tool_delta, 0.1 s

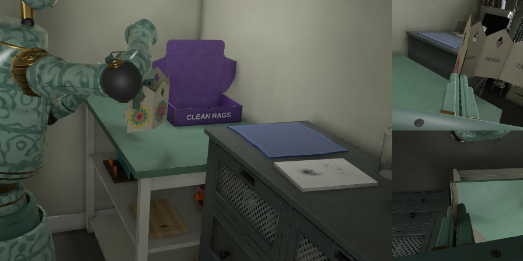R -151 402 1330, -5 100 3, -56 -5 83, 1. L -157 419 1599, 80 6 -59, -59 0 -80, 0. Base. Camera 615, 2 33 94, 100 -7 0

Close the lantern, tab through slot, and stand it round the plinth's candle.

R500518497500499525499 L502500505503499499500 B500500500
